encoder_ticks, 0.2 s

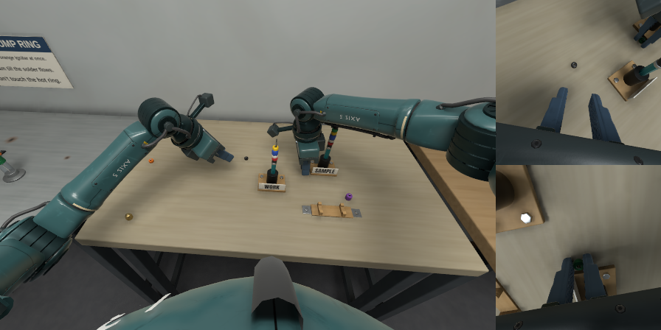R joints 87 14 -105 63 -91 81 -43, 565 -118 13, 1 -15 -99, 100 4 0, 14. L joints 39 31 -35 105 -127 78 -3, 534 109 82, 43 -46 -78, -73 -69 0, 30. Torso joints 404. Base. Head 5 45. Camera 110 7 474, 70 6 -71, 9 -100 0
3037,2212,850,2760,1008,2966,1555,14,2494,2399,1652,3244,601,2939,2012,30,404,0,0,2048,2107,2564

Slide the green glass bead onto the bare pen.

3039,2210,850,2758,1008,2969,1555,9,2494,2399,1651,3243,601,2939,2011,30,404,0,0,2048,2108,2564
